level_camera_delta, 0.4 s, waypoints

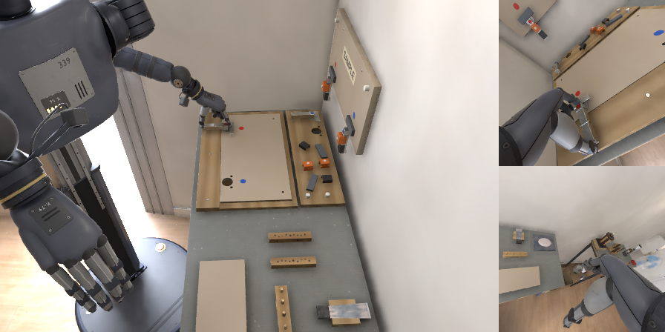R -221 481 272, 0 100 0, 77 0 -63, 96, tips 15 -12 123, 21 106 124, 4 106 125, -13 107 122, -28 104 102. L -131 884 1058, 0 100 0, -100 0 -3, 57, tips 15 2 125, 15 -96 127, 6 -44 63, -10 -43 56, -22 -42 51. Base. Camera 1783, -1 72 69, 100 1 0

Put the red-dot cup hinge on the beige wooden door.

R501500500 L500510500500500500485t500484502i500514502m500500500r500500500l500500500
